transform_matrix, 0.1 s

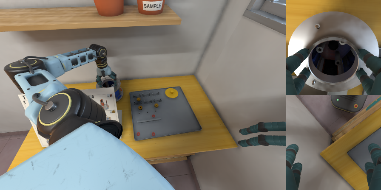R 402 -98 1161, 0 0 -100, -29 96 0, 112, tips 19 -66 131, 19 66 131, -19 66 131, -19 -66 131. L 281 629 942, -1 -1 -100, 86 -51 0, 78, tips 19 47 131, 19 -47 131, -19 -48 131, -19 48 131. Base. Head 49 50. Camera 103 62 1467, 42 49 -77, 76 -65 0
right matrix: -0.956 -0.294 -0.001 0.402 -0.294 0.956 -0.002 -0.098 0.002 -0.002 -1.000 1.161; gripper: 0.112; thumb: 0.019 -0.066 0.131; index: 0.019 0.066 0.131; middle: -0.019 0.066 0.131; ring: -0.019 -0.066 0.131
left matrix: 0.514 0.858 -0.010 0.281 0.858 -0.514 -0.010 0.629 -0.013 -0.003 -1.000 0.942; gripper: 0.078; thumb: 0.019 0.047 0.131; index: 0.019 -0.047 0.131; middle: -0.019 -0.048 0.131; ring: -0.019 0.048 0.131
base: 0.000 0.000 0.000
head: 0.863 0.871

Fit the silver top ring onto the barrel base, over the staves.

right matrix: -0.956 -0.294 -0.001 0.402 -0.294 0.956 -0.001 -0.098 0.001 -0.001 -1.000 1.161
left matrix: 0.513 0.858 -0.009 0.281 0.858 -0.513 -0.009 0.630 -0.013 -0.003 -1.000 0.936; gripper: 0.063; thumb: 0.019 0.019 0.128; index: 0.021 -0.002 0.122; middle: -0.017 -0.003 0.122; ring: -0.017 0.004 0.122
head: 0.860 0.870
